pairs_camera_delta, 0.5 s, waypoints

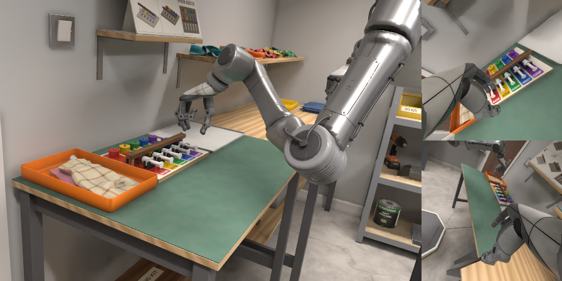R 491 -151 1375, -11 95 29, -91 2 -41, 47, tips 12 8 134, 16 94 136, 7 47 81, -11 43 71. L -47 -38 1038, -10 95 30, 88 23 -41, 40, tips 14 -23 134, 25 -79 136, 7 -79 135, -11 -44 71. Base. Camera 434, 11 -95 -29

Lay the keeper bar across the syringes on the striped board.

R: position x=+2 y=-1 z=-2 rotation rx=+0.1 ry=+0.0 rz=+0.2 grip=-1 thumb thumb_x=+0 thumb_y=+0 thumb_z=+0 index index_x=+0 index_y=+0 index_z=+0 middle middle_x=+0 middle_y=+0 middle_z=-1 ring ring_x=+0 ring_y=+0 ring_z=-1 | L: position x=+2 y=-1 z=-3 rotation rx=+0.1 ry=+0.0 rz=+0.1 thumb thumb_x=+0 thumb_y=+0 thumb_z=+0 index index_x=+0 index_y=+0 index_z=+0 middle middle_x=+0 middle_y=+0 middle_z=+0 ring ring_x=+0 ring_y=+0 ring_z=-2 | base forward=+0 left=+0 turn_left=+0.0
